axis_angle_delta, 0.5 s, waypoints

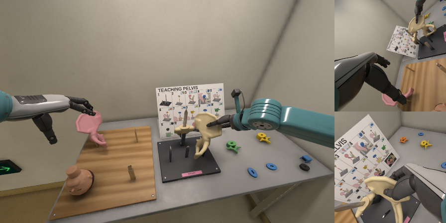R 549 -274 182, 50 65 -58, 37 -76 -53, 6, tips 15 36 124, 23 57 125, 6 57 125. L 500 210 300, 33 -2 -95, -67 70 -25, 96, tips 15 12 123, 21 -106 124, 4 -106 125. Base. Head -10 35. Camera 190 -15 534, 81 -14 -57, -17 -98 0

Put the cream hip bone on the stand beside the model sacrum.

right position: 0.0 -0.1 -2.3; rotation: 0.78 -0.47 -0.42 0.1; gripper: 0.0; thumb: 0.3 2.0 -0.8; index: -0.2 -0.9 -0.4; middle: 0.0 -1.0 -0.5
left position: 0.0 0.0 0.0
head: -0.1 0.1
